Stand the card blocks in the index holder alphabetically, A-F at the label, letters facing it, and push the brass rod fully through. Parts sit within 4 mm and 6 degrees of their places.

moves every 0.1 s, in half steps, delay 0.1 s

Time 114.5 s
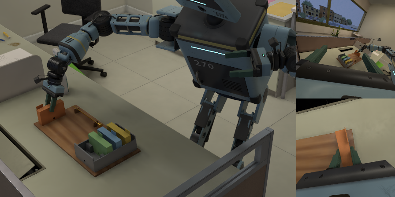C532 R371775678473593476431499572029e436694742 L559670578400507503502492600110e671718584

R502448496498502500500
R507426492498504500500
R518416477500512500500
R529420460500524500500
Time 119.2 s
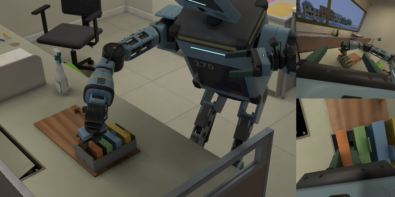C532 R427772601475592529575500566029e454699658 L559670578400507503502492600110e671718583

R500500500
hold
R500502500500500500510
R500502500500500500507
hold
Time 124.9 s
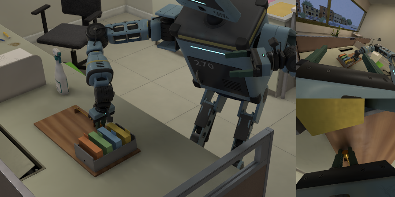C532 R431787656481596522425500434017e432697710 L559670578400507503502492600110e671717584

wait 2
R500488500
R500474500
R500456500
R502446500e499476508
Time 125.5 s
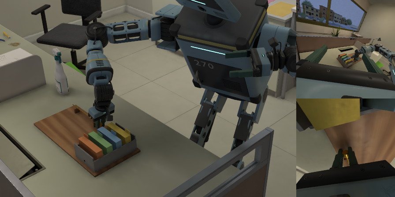C532 R431784656481596522425500434017e431695712 L559670578400507503502492600110e671717584

R502454500e500478506
R500468500e500484506
R500484502
R500494500
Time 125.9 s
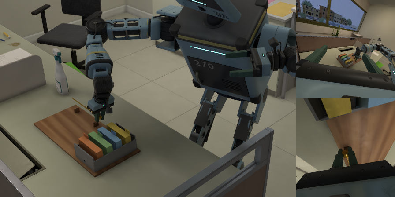C532 R431775656481596522425500434017e431691713 L559670578400507503502492600110e671717584

hold
hold
hold
B497497500
B492491500
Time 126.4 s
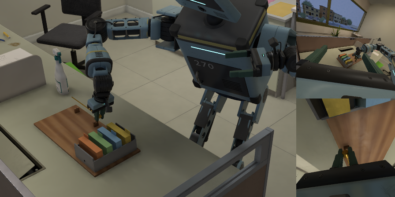C532 R431775656481596522425500434017e431691714 L559670578400507503502492600110e671717584

B485485500
B480479500
B475474500
B472470500
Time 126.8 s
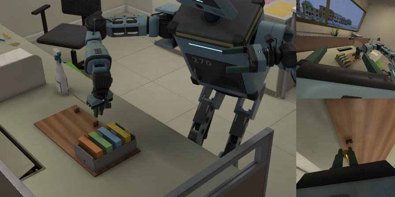C532 R429775668481596522425500434017e428691725 L556670590400507503502492600110e668717596

B469467500
B468466500
B468465500
B468466500
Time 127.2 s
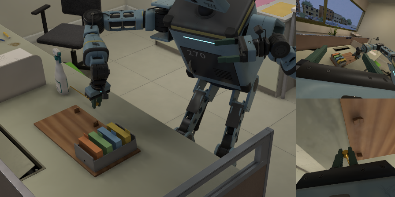C532 R424775688481596522425500434017e424691745 L552670610400507503502492600110e663717616

B470468500
B473471500
B477476500
B482481500
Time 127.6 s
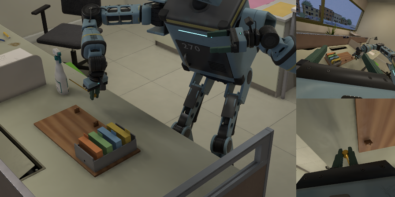C532 R420775705481596522425500434017e420691762 L547670628400507503502492600110e660717633

B487487500
B493493501
hold
hold
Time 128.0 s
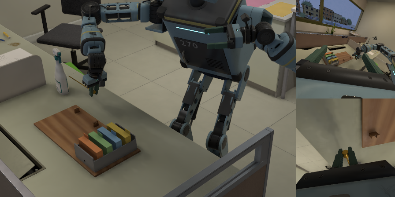C532 R419775710481596522425500434017e419691767 L547670633400507503502492600110e659717638

hold
hold
hold
R510500497500496500500
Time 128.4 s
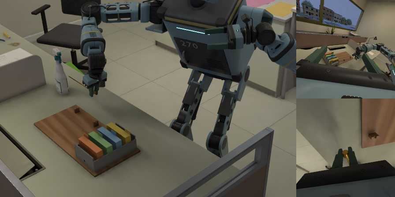C532 R419775709481596522425500434017e419691767 L547670632400507503502492600110e659717638

R525502492500492500500
R547502483500486500500
R568504477500482500500
R586506470502474500500
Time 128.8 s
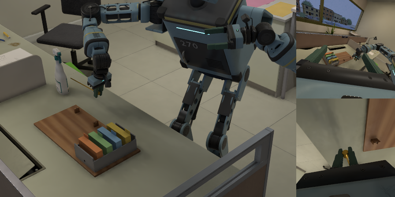C532 R429775706479596520432500427017e419692762 L547670632400507503502492600110e659717638

R597506464502468500500e509500430
R601508463500466500500e513502425
R601510463500464500500e520504417
R603510463500462500500
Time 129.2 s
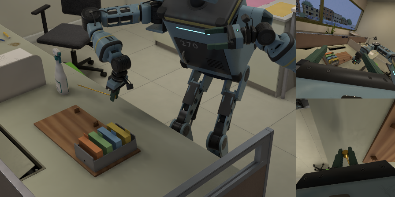C532 R450777698474596514452501412017e422693746 L547670632400507503502492600110e659717638

R603510463500458500500
R601510463500456500500
R597512464500456500500
R593512466500454500500
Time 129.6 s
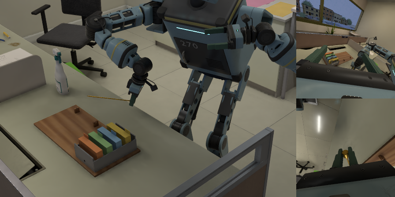C532 R472780690471596506483501401017e430696727 L547670632400507503502492600110e659717638

R586512468500452500500e549508427
R580512471500454500500e549504435
R574512473500454500500
R572512473500454500500
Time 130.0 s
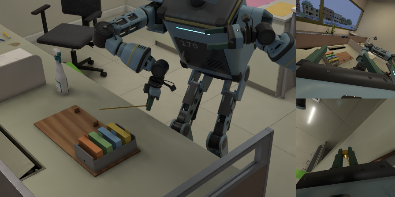C532 R490782683471596495519501402017e441698712 L547670632400507503502492600110e659717638

R570512473500454500500
R572512473500454498500
R570512475500454500500
R556512472498460500500
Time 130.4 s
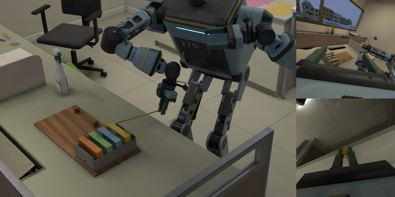C532 R505785677475596486552501415017e451701702 L547670632400507503502492600110e659717638

R540512471498466500500
R516510475500478500500
R495506480500490500500
R491504487
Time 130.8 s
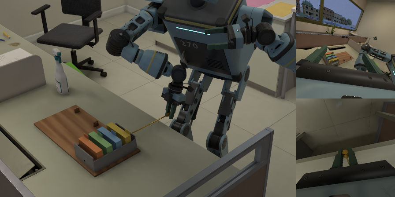C532 R510788672478596481566501425017e455701700 L547670632400507503502492600110e659717638

R496500496
hold
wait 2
R498500498
R498500496
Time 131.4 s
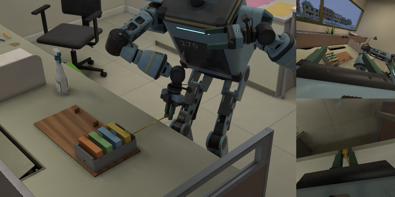C532 R509788671478596481566500425017e455701700 L547670632400507503502492600110e659717638

R496502494
R497502492
R494500494
R494500494
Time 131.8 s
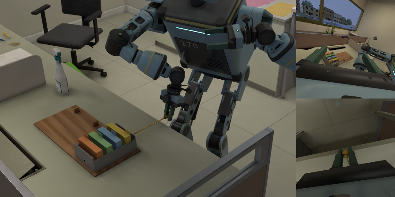C532 R508788670478596481566501425017e455701700 L547670632400507503502492600110e659717638

R495500492
R494500494
R492500493
R490500493
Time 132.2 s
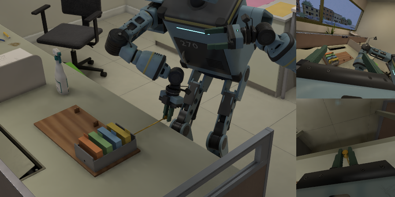C532 R507788668478596481566500425017e454701701 L547670632400507503502492600110e659717638

R490498493
R492498493e498490500
R492500493
R493500491
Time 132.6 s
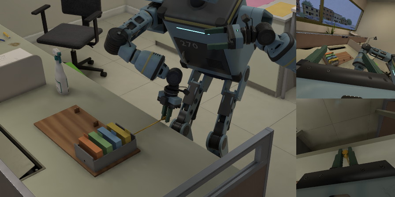C532 R505788667478596481566500425017e454700701 L547670632400507503502492600110e659717638

R491500491
R500500500
hold
hold
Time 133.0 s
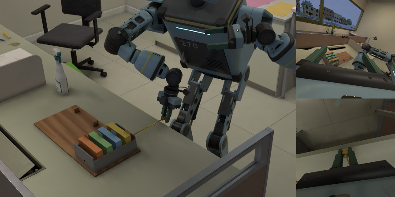C532 R505788667478596481566500425017e454700701 L547670632400507503502492600110e659717638

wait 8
R494498496
R489498489
R483498485
R479498481
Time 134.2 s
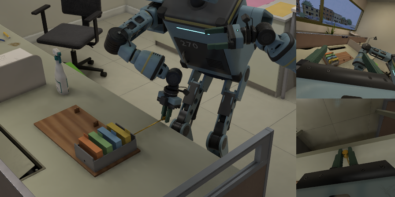C532 R505788666478596481566501425017e453699701 L547670632400507503502492600110e659717638

R477500480
R477500480
R483500485
hold
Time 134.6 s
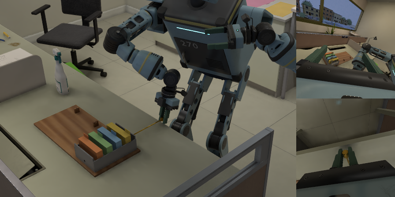C532 R502788664478596481566501425017e452699702 L547670632400507503502492600110e659717638

hold
hold
R489500491
R485500489
R483500487
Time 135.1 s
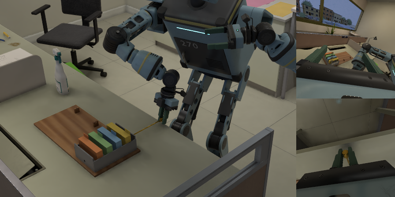C532 R501788663478596481567501425017e452699702 L547670632400507503502492600110e659717638

R483500485
R483500485
R483500485
R483500487
